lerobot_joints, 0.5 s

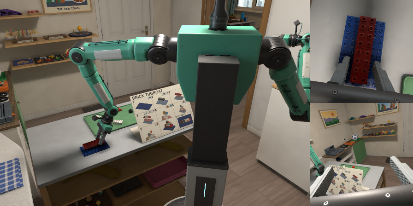R joints 13 32 30 129 -67 84 -26, 429 -287 1396, 34 94 -7, 94 -34 -2, 110. L joints 22 88 -101 106 39 -49 6, 86 627 846, -31 35 -88, 75 66 0, 45. Torso joints 855. Base. Camera -1009 79 1700, 87 16 -46, 18 -98 -1
{"right_j1.pos": 13.3, "right_j2.pos": 31.9, "right_j3.pos": 30.4, "right_j4.pos": 128.8, "right_j5.pos": -66.6, "right_j6.pos": 84.2, "right_j7.pos": -26.0, "right_grip.pos": 100, "left_j1.pos": 21.9, "left_j2.pos": 87.9, "left_j3.pos": -100.7, "left_j4.pos": 106.3, "left_j5.pos": 38.9, "left_j6.pos": -49.1, "left_j7.pos": 5.7, "left_grip.pos": 41, "t1.pos": 855.4, "forward.pos": 0.0, "left.pos": 0.0, "turn_left.pos": 0.0}

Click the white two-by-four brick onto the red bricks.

{"right_j1.pos": 13.2, "right_j2.pos": 31.8, "right_j3.pos": 30.4, "right_j4.pos": 128.8, "right_j5.pos": -66.7, "right_j6.pos": 84.3, "right_j7.pos": -26.1, "right_grip.pos": 100, "left_j1.pos": 21.8, "left_j2.pos": 87.9, "left_j3.pos": -100.7, "left_j4.pos": 106.3, "left_j5.pos": 38.9, "left_j6.pos": -49.1, "left_j7.pos": 5.7, "left_grip.pos": 41, "t1.pos": 856.2, "forward.pos": 0.0, "left.pos": -0.1, "turn_left.pos": 0.0}
